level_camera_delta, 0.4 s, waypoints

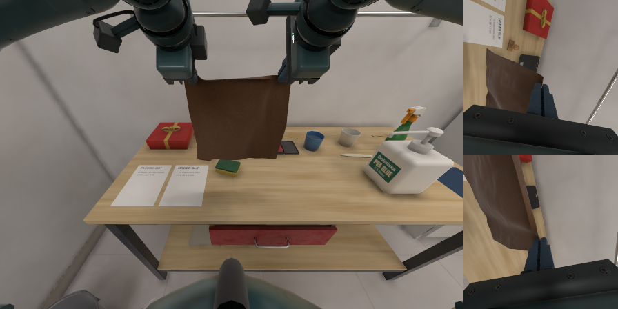R 115 70 375, -2 62 79, -2 -79 62, 2. L -88 71 375, -2 62 78, -1 -78 62, 2. Base. Head 0 38. Camera 1216, 0 62 79, 100 0 0

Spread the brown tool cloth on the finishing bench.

R500500500500500500501 L500500500500500500501 B485431500
